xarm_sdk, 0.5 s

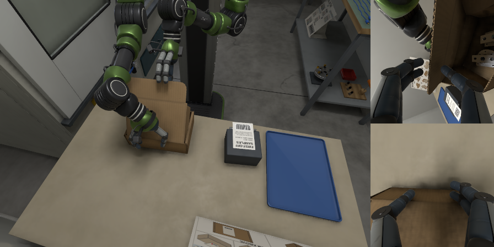R 693 -57 878, 14 2 -99, 13 -99 0, 70, tips 0 -44 145, 12 43 147, -12 43 147. L 548 -18 1049, 93 -1 -37, -37 0 -93, 34, tips 0 26 146, 12 -25 147, -12 -25 146. Base. Camera 993 152 1472, -56 -14 -82, -18 98 -4
right.set_servo_cartesian([692.9, -57.4, 878.4, -179.8, -8.3, 7.2])
right.set_gripper_position(468)
right.move_thumb(0.0, -43.7, 145.4)
right.move_index(11.5, 42.9, 146.8)
right.move_middle(-11.5, 42.8, 146.9)
left.set_servo_cartesian([548.1, -17.8, 1048.9, -111.9, -0.1, -90.5])
left.set_gripper_position(228)
left.move_thumb(0.0, 25.9, 145.6)
left.move_index(11.5, -25.0, 146.9)
left.move_middle(-11.5, -25.0, 146.5)
base.move(0.0, 0.0, 0.0)

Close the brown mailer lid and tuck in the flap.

right.set_servo_cartesian([688.9, -57.4, 871.9, -179.8, -8.3, 7.2])
right.set_gripper_position(478)
right.move_thumb(0.0, -44.0, 145.4)
right.move_index(11.5, 43.3, 146.8)
right.move_middle(-11.5, 43.1, 147.0)
left.set_servo_cartesian([552.7, -18.0, 1042.8, -112.0, -0.1, -90.8])
left.set_gripper_position(210)
left.move_thumb(0.0, 23.5, 145.6)
left.move_index(11.5, -22.0, 146.9)
left.move_middle(-11.5, -22.6, 146.4)
base.move(0.0, -0.1, 0.0)
